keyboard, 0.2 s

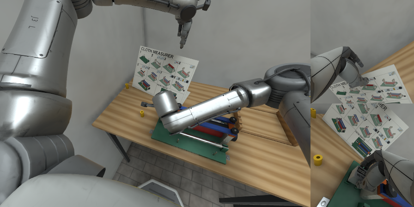R 60 472 357, 1 100 1, 36 -1 93, 38, tips 14 22 134, 27 76 136, 8 77 135, -11 47 60. L 149 203 621, 0 100 0, -35 0 -94, 24, tips 14 -23 134, 16 -79 136, 7 -47 80, -11 -43 71. Base. Camera 544, 0 73 68, 100 0 0

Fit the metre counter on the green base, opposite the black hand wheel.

R> f5 x15 L> x1
